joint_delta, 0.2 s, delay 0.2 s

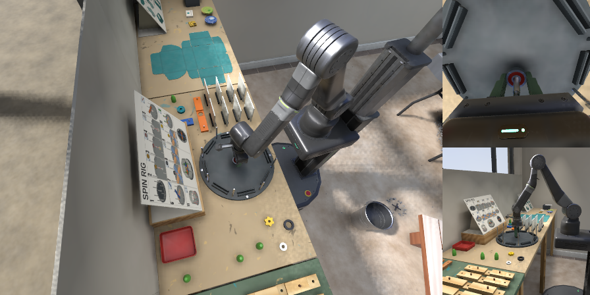R joints -15 44 103 0 32 20, 478 46 42, 0 0 -100, -9 -100 0, 41. Torso joints 522. Base. Camera 692 405 917, -17 -45 -88, -95 31 2

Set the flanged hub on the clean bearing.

R500494500499506502519 B500500500
